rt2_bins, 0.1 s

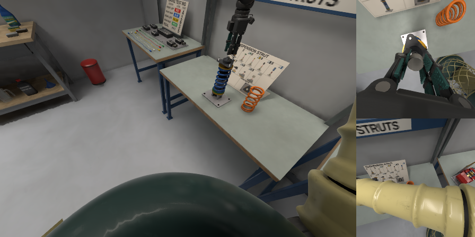R 891 -248 355, 0 -1 -100, -99 -13 0, 33. Base. Camera 127 4 660, 63 4 -77, 6 -100 0

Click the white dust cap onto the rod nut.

0 129 129 127 128 128 128 210 128 128 128
